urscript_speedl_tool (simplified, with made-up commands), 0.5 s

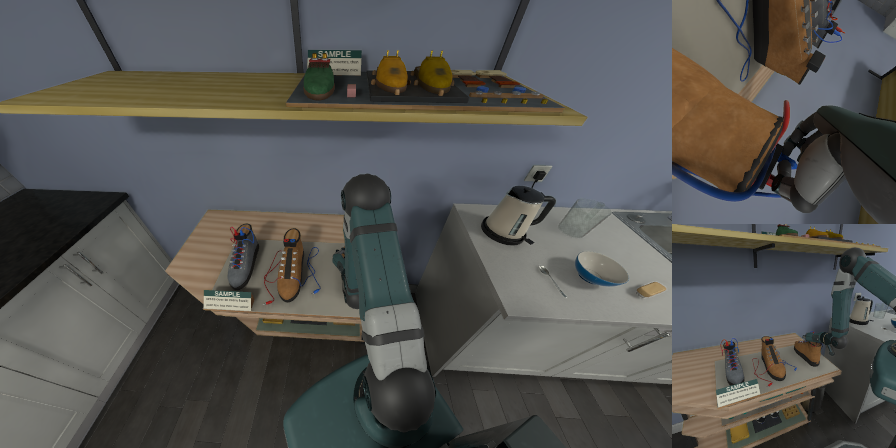R 59 714 597, 47 25 85, -87 -3 49, 0, tips 14 37 105, 19 57 108, 6 45 63. Base. Head -25 44. Camera 900, 0 69 73, 100 0 0

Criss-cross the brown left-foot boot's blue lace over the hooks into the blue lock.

speedl(in_tool([-0.016, 0.006, -0.006, 0.01, 0.00, -0.01]), a=5)
rq_move(253)
set_thumb([0.000, 0.000, 0.000])
set_index([0.000, 0.000, 0.000])
set_middle([0.000, 0.000, 0.000])
set_base([0.000, 0.000, 0.000])
set_head([0.00, 0.00])
